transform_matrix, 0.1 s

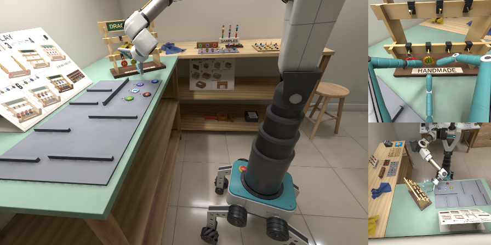R 753 -192 894, 69 -58 -43, -72 -50 -48, 38, tips 0 -25 166, 23 12 166, -22 11 167. Base. Camera 145 608 1143, 31 -75 -58, -93 -35 -5
matrix: -0.062 -0.723 0.688 0.753 -0.641 -0.499 -0.583 -0.192 0.765 -0.477 -0.433 0.894; gripper: 0.038; thumb: 0.000 -0.025 0.166; index: 0.023 0.012 0.166; middle: -0.022 0.011 0.167
base: 0.000 0.000 0.000

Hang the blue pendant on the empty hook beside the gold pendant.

matrix: -0.062 -0.725 0.686 0.748 -0.640 -0.498 -0.585 -0.188 0.766 -0.476 -0.433 0.897; gripper: 0.040; thumb: 0.000 -0.026 0.167; index: 0.023 0.013 0.167; middle: -0.023 0.013 0.167
